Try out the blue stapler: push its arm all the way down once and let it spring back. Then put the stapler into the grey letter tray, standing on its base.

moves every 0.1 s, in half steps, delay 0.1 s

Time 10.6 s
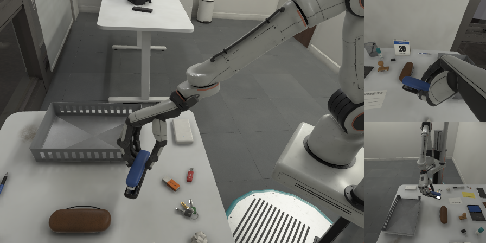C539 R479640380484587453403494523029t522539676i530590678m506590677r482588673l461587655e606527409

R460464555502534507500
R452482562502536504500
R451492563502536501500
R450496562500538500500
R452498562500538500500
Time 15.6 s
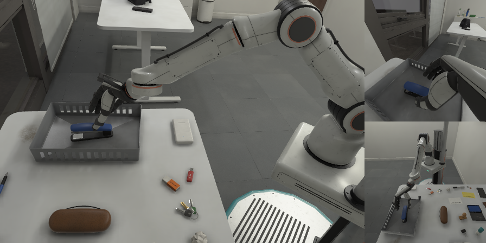C539 R437651435449584484471501596080t521516677i530618678m506618678r482618673l461622655e575549412

R540422497
R547430497
R547440497
R535454496
R518478499
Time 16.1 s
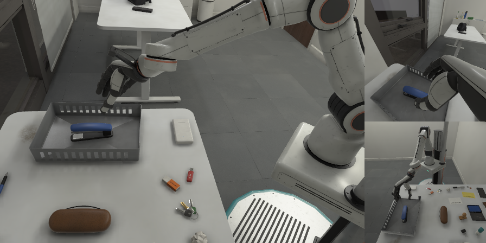C539 R447630434448584484472501596083t521514677i530619678m506619678r482620673l461623655e590536411

hold
hold
hold
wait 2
R504496501
hold
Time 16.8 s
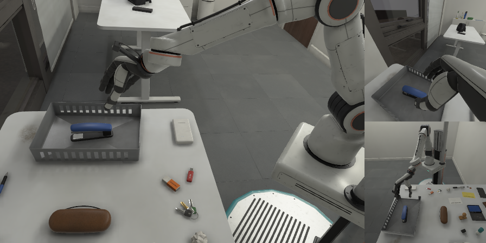C539 R449629434449584484471501596083t521514677i530619678m506619678r482620673l461623655e591535411

hold
hold
hold
hold
hold
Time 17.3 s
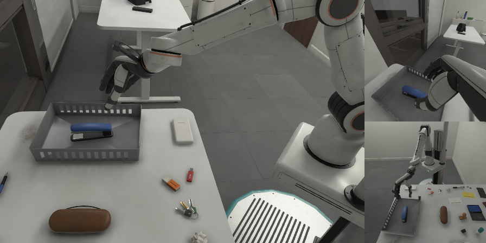C539 R449628434449584484471501596083t521514677i530619678m506619678r482620673l461623655e591535411

hold
hold
hold
hold
hold
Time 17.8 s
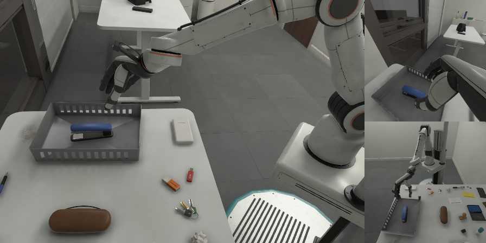C539 R449628434449584484471501596083t521514677i530619678m506619678r482620673l461623655e591535411

done
